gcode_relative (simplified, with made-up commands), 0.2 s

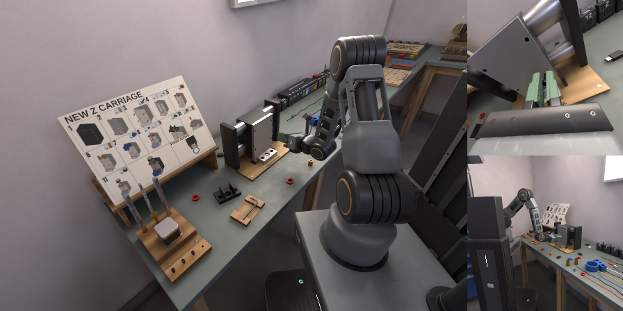R 130 -474 121, 58 -80 -18, -80 -51 -33, 9. Base. Camera 337 301 637, 0 -80 -61, -100 6 -8

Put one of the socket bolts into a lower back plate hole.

G91 G1 X-1.8 Y-11.1 Z-20.7 A-7.3 B1.1 C3.4 S0.0
